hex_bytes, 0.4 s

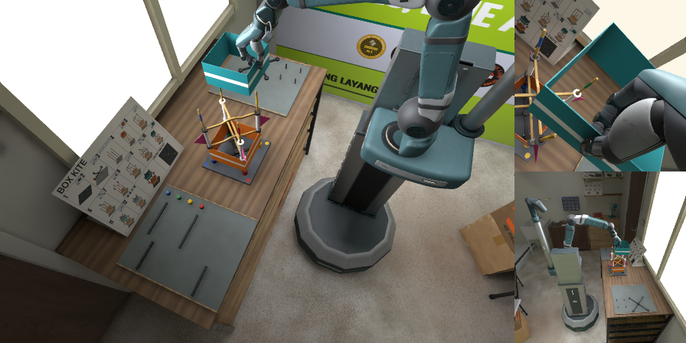R -27 645 719, 21 97 -9, -89 23 40, 0, tips 15 32 126, 20 42 113, 5 43 112. Base. Camera 1076, -3 88 48, 100 3 0

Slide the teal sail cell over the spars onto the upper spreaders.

800800800800800800FFF800800800800800800800800800BF1800800
